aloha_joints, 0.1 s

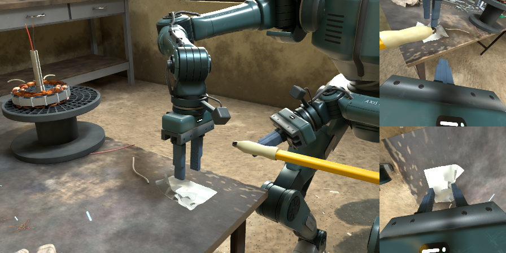R joints 79 38 -84 86 78 -87 -43, 534 -197 59, 7 -1 -100, 100 1 7, 42. L joints 65 9 -109 118 -7 -75 89, 360 -137 47, 69 -57 -44, -64 -77 -1, 0. Torso joints 127. Camera 1075 221 432, -74 -56 -38, -60 80 -2
[1.129, 0.149, -1.896, 2.053, -0.122, -1.302, 1.550, 0.00, 1.383, 0.660, -1.464, 1.497, 1.369, -1.513, -0.750, 0.38, 0.127]

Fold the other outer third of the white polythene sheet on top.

[1.129, 0.148, -1.896, 2.053, -0.122, -1.302, 1.550, 0.00, 1.364, 0.681, -1.472, 1.550, 1.335, -1.484, -0.715, 0.14, 0.127]
